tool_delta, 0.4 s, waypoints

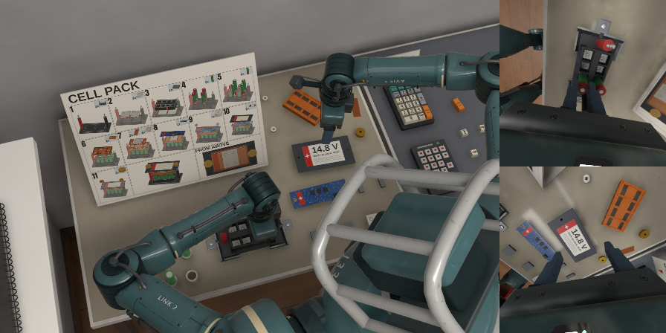R 199 1227 714, 0 100 0, 7 0 100, 78. L 36 1271 468, -1 100 0, -27 0 96, 17. Base. Camera 2144, 1 90 44, 100 -2 0

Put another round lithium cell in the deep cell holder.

R500500500 L500500508500500500493 B500500500
